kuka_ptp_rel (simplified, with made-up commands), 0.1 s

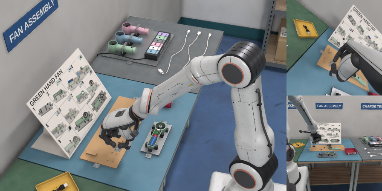R joints 22 8 130 60 12 -78, 560 -146 859, 1 0 -100, 99 -12 1, 0, tips 24 51 155, 26 80 157, 9 64 89, -15 60 80, -31 59 72. Torso joints 467. Base. Camera 152 858 2018, 22 -73 -64, -96 -26 -2

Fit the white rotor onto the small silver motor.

PTP_REL {A1 2.47, A2 -1.04, A3 0.93, A4 -1.25, A5 0.27, A6 1.59}
GRIP(0.3)
